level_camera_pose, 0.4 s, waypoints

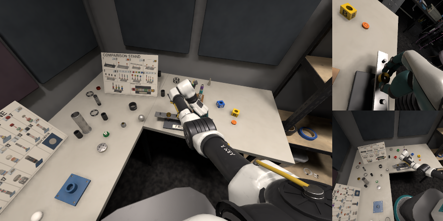R 198 650 522, 0 100 0, 86 0 -50, 21, tips 17 28 124, 24 64 126, 6 64 125, -10 43 56, -22 42 51. Base. Head -18 48. Camera 736, 0 75 66, 100 0 0
R549662380500600500586500450021t500500500i500500500m500500500r500500500l500500500 B500500500 E500500

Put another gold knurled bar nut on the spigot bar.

R549662380500600499598500479038t499492500i500510500m500509500r500498502l500499503
